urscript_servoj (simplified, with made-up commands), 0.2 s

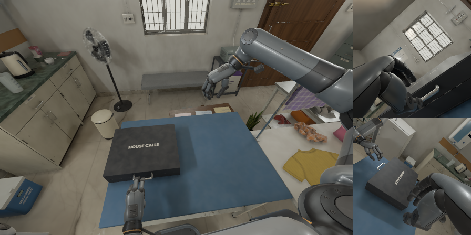R joints 56 79 -41 96 121 -79 -52, 561 -272 402, 0 0 -100, 13 99 0, 25, tips 17 26 124, 25 68 125, 6 68 125, -13 40 66. L joints 30 47 -115 107 -66 -99 130, 342 99 118, 76 -5 -65, -65 3 -76, 36, tips 17 -21 124, 26 -73 124, 6 -73 125, -13 -40 66. Torso joints 793. Base. Head -11 46. Camera 129 -16 749, 68 -14 -72, -20 -98 0
right: servoj([0.9852, 1.3760, -0.7083, 1.6819, 2.1117, -1.3806, -0.9129])
right: rq_move(188)
right: set_thumb([0.017, 0.026, 0.124])
right: set_index([0.025, 0.068, 0.125])
right: set_middle([0.006, 0.068, 0.125])
right: set_ring([-0.013, 0.040, 0.066])
left: servoj([0.5230, 0.8276, -1.9988, 1.8602, -1.1599, -1.7319, 2.2679])
left: rq_move(160)
left: set_thumb([0.017, -0.021, 0.124])
left: set_index([0.026, -0.073, 0.124])
left: set_middle([0.006, -0.073, 0.125])
left: set_ring([-0.013, -0.040, 0.066])
set_torso([0.793])
set_base([0.000, 0.000, 0.0000])
set_head([-0.2000, 0.7991])

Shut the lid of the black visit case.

right: servoj([0.9852, 1.3769, -0.7080, 1.6834, 2.1118, -1.3803, -0.9122])
right: set_thumb([0.017, 0.025, 0.124])
right: set_middle([0.006, 0.068, 0.124])
right: set_ring([-0.013, 0.040, 0.067])
left: servoj([0.4765, 0.8659, -1.9735, 1.9279, -1.2188, -1.7354, 2.2149])
left: set_thumb([0.017, -0.020, 0.124])
set_base([0.000, 0.000, -0.0003])
